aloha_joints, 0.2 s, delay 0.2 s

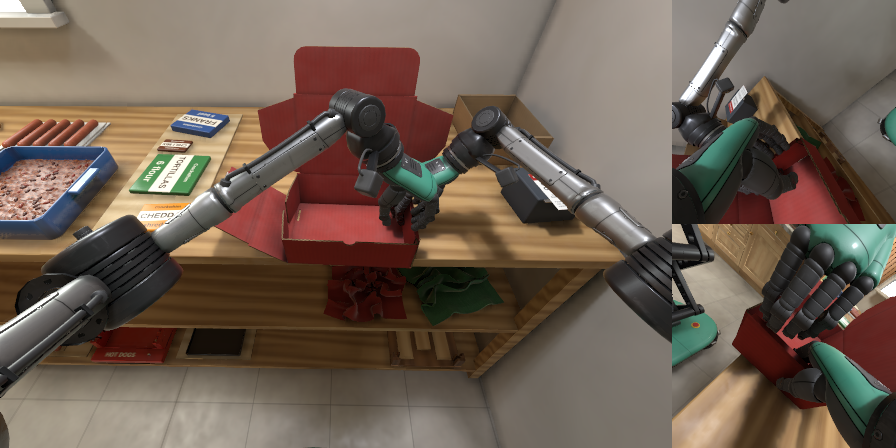R joints 66 25 -55 51 96 -85 -84, 567 -138 886, -1 4 -100, -18 98 4, 6, tips 16 50 124, 21 72 125, 4 70 124, -13 66 122, -27 68 109. L joints 63 10 -57 82 68 -78 -34, 486 -95 958, 9 7 -99, 0 100 7, 36, tips 15 -22 124, 21 -71 125, 5 -73 127, -12 -73 121, -27 -74 109. Torso joints 290. Base. Head 3 43. Camera 117 4 1344, 68 3 -73, 5 -100 0
[1.101, 0.175, -0.993, 1.437, 1.183, -1.366, -0.596, 0.37, 0.015, -0.022, 0.124, 0.021, -0.071, 0.125, 0.005, -0.073, 0.127, -0.012, -0.073, 0.121, -0.027, -0.074, 0.109, 1.154, 0.442, -0.963, 0.891, 1.680, -1.480, -1.474, 0.06, 0.016, 0.050, 0.124, 0.021, 0.072, 0.125, 0.004, 0.070, 0.124, -0.013, 0.066, 0.122, -0.027, 0.068, 0.109, 0.290, 0.000, 0.000, 0.000, 0.045, 0.745]

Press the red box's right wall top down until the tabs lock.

[1.084, 0.181, -0.999, 1.432, 1.176, -1.350, -0.609, 0.37, 0.015, -0.022, 0.124, 0.021, -0.071, 0.125, 0.004, -0.072, 0.125, -0.012, -0.072, 0.121, -0.027, -0.074, 0.109, 1.155, 0.439, -0.963, 0.885, 1.681, -1.480, -1.477, 0.00, 0.016, 0.055, 0.122, 0.021, 0.068, 0.124, 0.004, 0.068, 0.124, -0.013, 0.065, 0.121, -0.028, 0.069, 0.109, 0.290, 0.000, 0.000, 0.000, 0.045, 0.744]
